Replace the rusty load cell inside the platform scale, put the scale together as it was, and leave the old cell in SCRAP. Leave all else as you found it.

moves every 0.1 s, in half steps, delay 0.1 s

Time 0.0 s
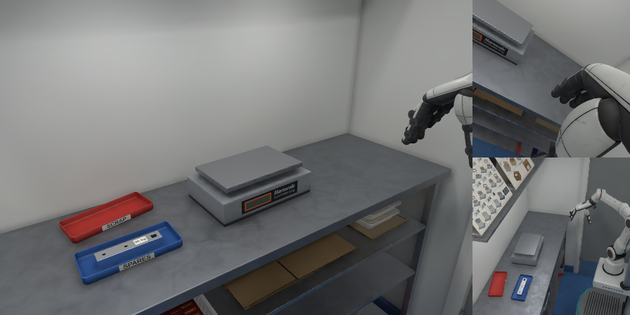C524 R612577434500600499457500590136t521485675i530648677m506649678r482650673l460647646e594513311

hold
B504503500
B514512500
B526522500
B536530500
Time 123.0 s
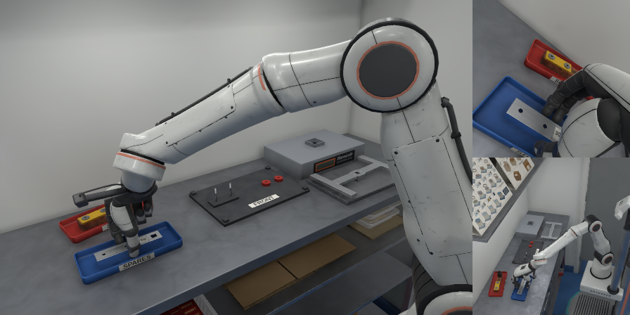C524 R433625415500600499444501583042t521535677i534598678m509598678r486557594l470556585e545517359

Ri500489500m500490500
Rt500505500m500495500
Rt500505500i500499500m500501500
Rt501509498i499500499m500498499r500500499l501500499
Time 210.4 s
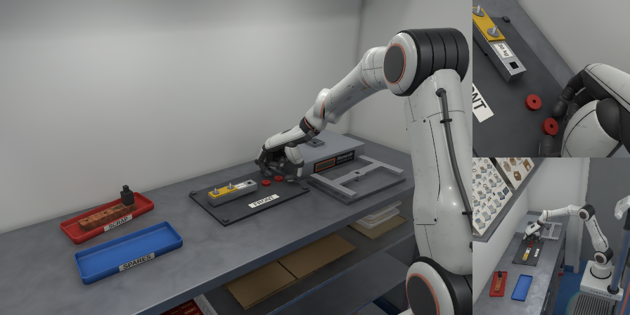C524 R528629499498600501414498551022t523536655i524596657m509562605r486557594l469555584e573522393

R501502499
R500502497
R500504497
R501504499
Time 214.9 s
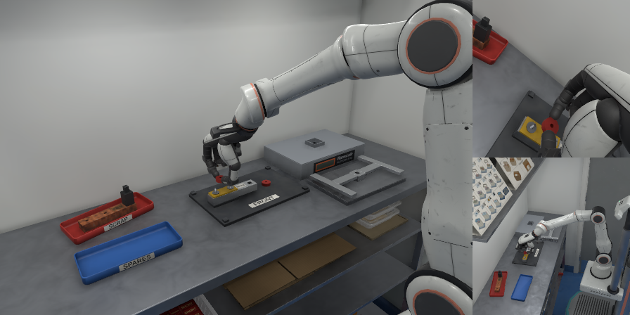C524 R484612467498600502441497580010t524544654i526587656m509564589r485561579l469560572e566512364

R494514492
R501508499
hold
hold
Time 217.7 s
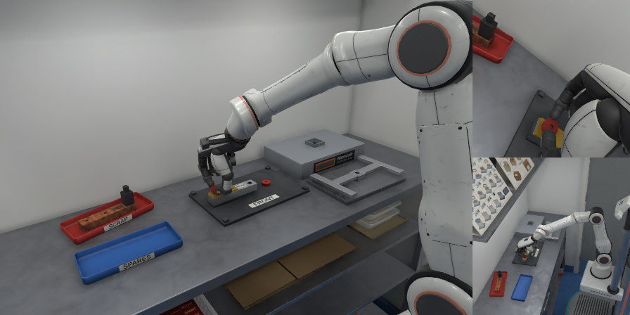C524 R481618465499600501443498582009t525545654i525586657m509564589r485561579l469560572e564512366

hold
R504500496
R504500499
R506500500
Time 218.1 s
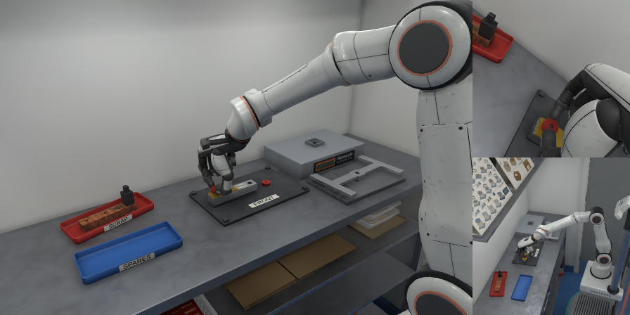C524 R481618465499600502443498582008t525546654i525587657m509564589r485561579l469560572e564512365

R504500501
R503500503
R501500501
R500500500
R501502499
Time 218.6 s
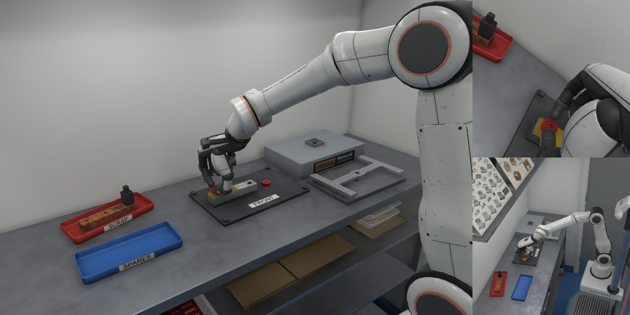C524 R481618465499600501443498582008t526545654i525587657m509564589r485561579l469560572e564512366

R501504499
R501506499
R501508499
R501498499
hold
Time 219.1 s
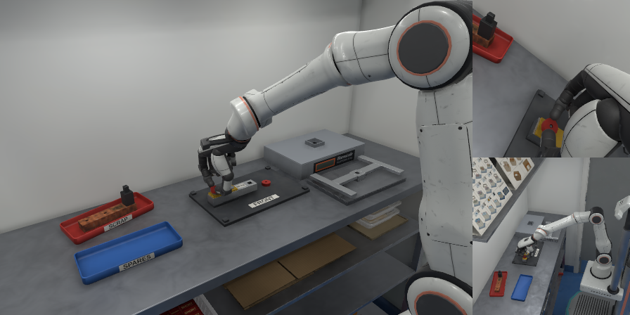C524 R481618465499600502443498582009t525545654i525586657m509564589r485561579l469560572e564512366

hold
Rt499504498i501495498
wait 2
R501486499
R501476499501500501500
R501478499
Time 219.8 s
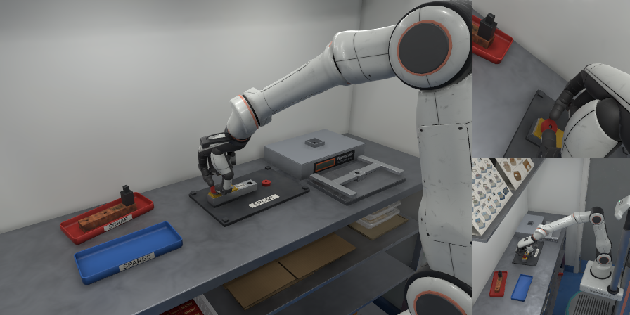C524 R481617465499600502443498582008t524546654i525586657m509564589r485561579l469560572e564512365

Rt500503500i500497499
hold
Rt500499502i499504502m500499512r500497510l501497509
Ri499504502
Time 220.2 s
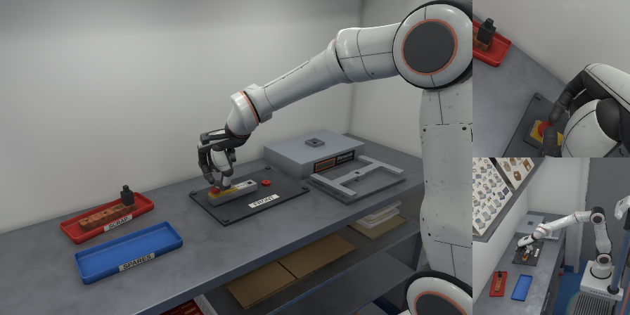C524 R481615465498600502443497582001t524550653i526581655m509563589r485561580l469559572e565512364

Rm500499509l501498507
R501496499m500500503r500500503
R501488499m500500503r500500503l500500502
R508482503t500496500i500503500m500500503r500500503l500500502
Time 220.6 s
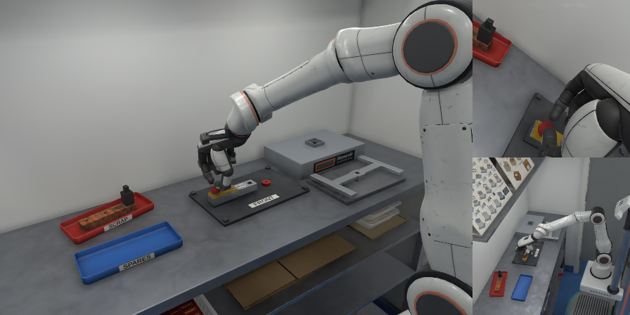C524 R481615465498600502443497582004t524548655i525585657m509562601r486558590l470556581e565512364

R528482517t500491500i499509500m500500503r500500503l500500502
R551488534t500489500i499510499m500500503r500499502l501500502
R572498549i499507500l501499501
R582506556l501499501
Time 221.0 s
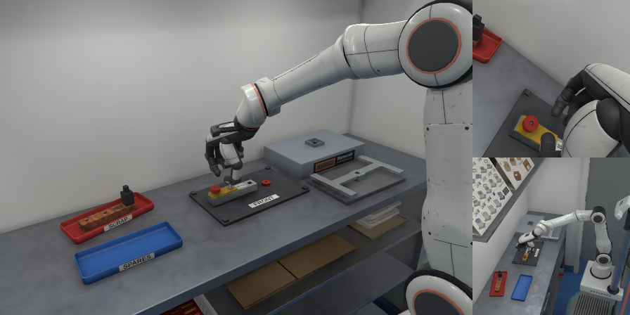C524 R488612470498600502443497582018t524539654i524595656m509562605r486557593l470556584e566512364

R586512558
R591514559
R585514556
R578514552501498499500
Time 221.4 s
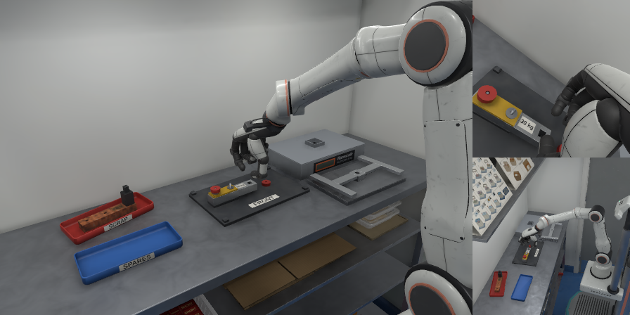C524 R506615483498600501443497582021t524536654i524596657m509562605r486557594l470555585e569512369

R565514542
R551514531
R538518524
R528518517
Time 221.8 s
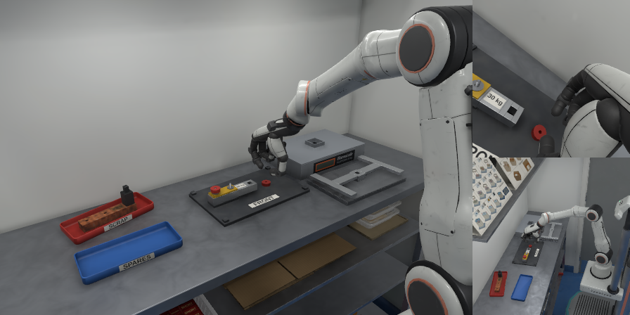C524 R518618491498600501442498582021t524536654i524596657m509562605r486557594l470555585e570514375

R517510508
hold
hold
hold
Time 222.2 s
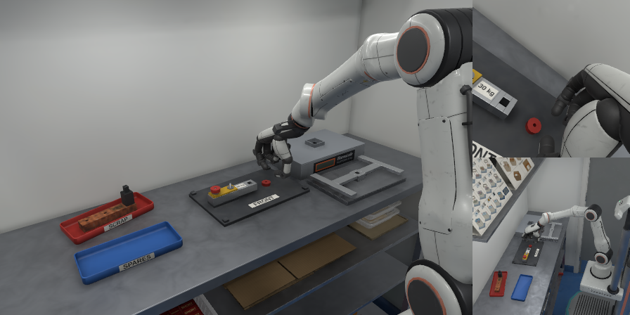C524 R522621494498600502442497582021t524536654i524596657m509562605r486557594l470555585e571515377

R484514493501500501500
R472528486
R477538489
R492534494503502500500
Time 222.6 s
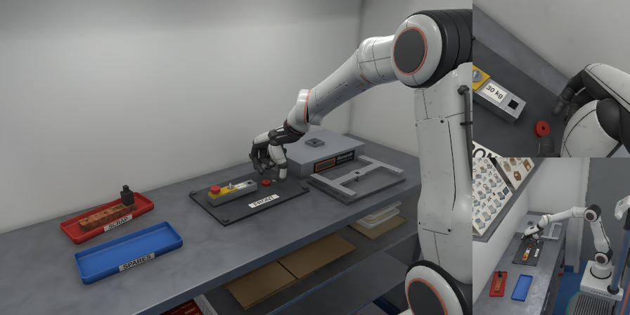C524 R518625492498600502442497582021t524536654i524596657m509562605r486557594l470555585e570515378

R501522499
R503506497500500500500
hold
hold
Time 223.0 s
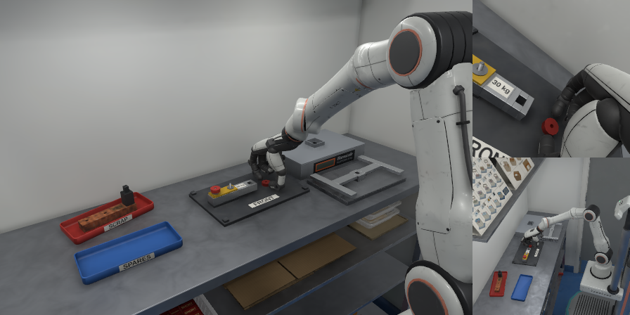C524 R518629492498600503443497582021t524536654i524596657m509562605r486557594l470555585e569516379

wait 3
R500500500
R500502500
R500502497
R500502497
R501504499
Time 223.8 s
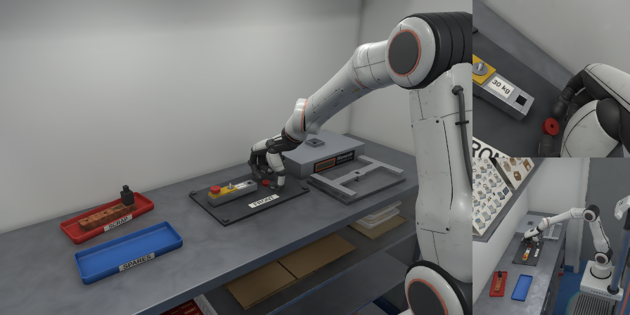C524 R518630492498600503443497582021t524536654i524596657m509562605r486557594l470555585e569516380

hold
R501498499t499500501
Ri500501500
hold
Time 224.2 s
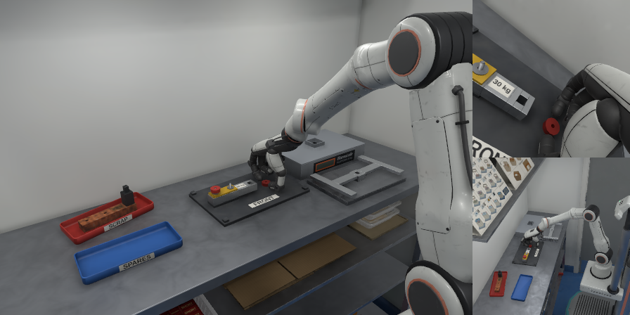C524 R518630492498600503443497582021t524537654i524596657m509562605r486557594l470555585e569516380

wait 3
Rt500506500i500494500
Rt500512500i501489500
Rt500502499i500499499
Rt501502498i501498498m500500496r500501496l500501497
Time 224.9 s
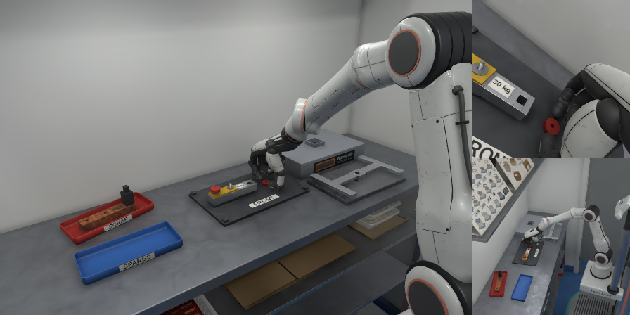C524 R518630492498600503443497582013t524542655i524591657m509562605r486557594l470555585e569516380

Rt501501498i501498498m500499495r500500496l501500496
Rm500500495r500500496l501501496
Rt500502500m500500495r500500496l501501496
Rt500503500i500498500m500500496r500501496
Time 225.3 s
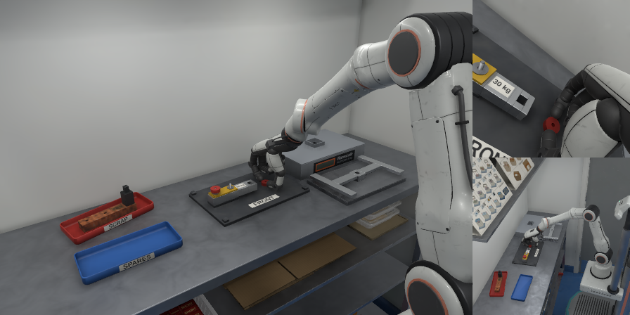C524 R518630492498600503443497582009t525545653i525589655m509561600r486557590l470556581e569516380

Rm500500496r500501496l500501497
Ri500497500m500500496r500501496l500501497
Rt500503499m500500496r500501496l500501497
Ri500496499m500500496r500501496l500501497
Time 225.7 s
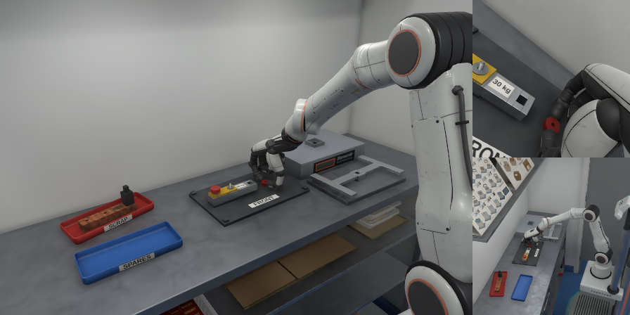C524 R518630492498600503443497582008t525545654i525589656m509562595r486558585l470558576e569516380

Rm500501497r500501497l500501497
R501490499t500504499m500501497r500502497
R501472499m500502498
R494458492r499502499
